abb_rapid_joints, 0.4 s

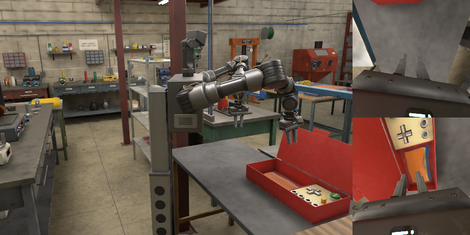R joints 112 19 -118 96 -60 10 51, 582 -142 301, 16 8 -98, -88 -44 -18, 24. L joints 113 31 -114 144 -68 2 -59, 356 217 280, 1 0 -100, -98 -21 -1, 24. Torso joints 868. Base. Camera 148 -1516 773, -11 96 -25, 99 10 -3
T_ROB_R: MoveAbsJ [111.8,18.7,-118.3,96.2,-60.3,10.4,51.1], vmax, fine, tool0;
T_ROB_R: g_MoveTo 24.2;
T_ROB_L: MoveAbsJ [113.1,31.0,-114.3,143.5,-67.5,2.0,-59.3], vmax, fine, tool0;
T_ROB_L: g_MoveTo 24.2;
Set_torso [867.8];
Set_base [0.0,0.0,0.0];

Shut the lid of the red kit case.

T_ROB_R: MoveAbsJ [111.7,18.7,-118.4,96.4,-60.1,10.2,51.2], vmax, fine, tool0;
T_ROB_L: MoveAbsJ [112.9,30.9,-114.5,143.6,-67.5,1.7,-59.2], vmax, fine, tool0;
Set_torso [871.4];
